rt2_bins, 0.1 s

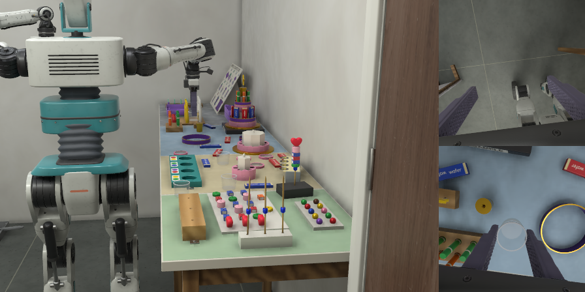R 544 -460 111, 1 -1 -100, -100 1 -1, 50. L 406 172 312, 0 0 -100, 0 -100 0, 128. Base. Camera -1892 -262 556, 96 -13 -24, -13 -99 0

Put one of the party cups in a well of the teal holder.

0 128 128 128 128 128 128 163 128 128 128 128 128 128 0 126 128 128
